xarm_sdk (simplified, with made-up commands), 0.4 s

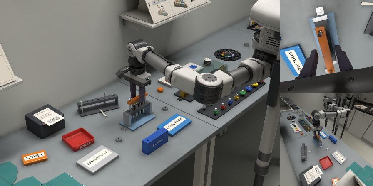R 632 327 123, 0 0 -100, 100 0 0, 38. Base. Camera -413 1424 1038, 59 -63 -51, -73 -68 0
arm.set_servo_cartesian([632.0, 326.9, 122.5, 179.7, -0.1, 89.9])
arm.set_gripper_position(295)
base.move(0.0, 0.0, 0.0)

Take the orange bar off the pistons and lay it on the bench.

arm.set_servo_cartesian([632.0, 326.9, 122.7, 179.8, 0.0, 89.9])
arm.set_gripper_position(71)
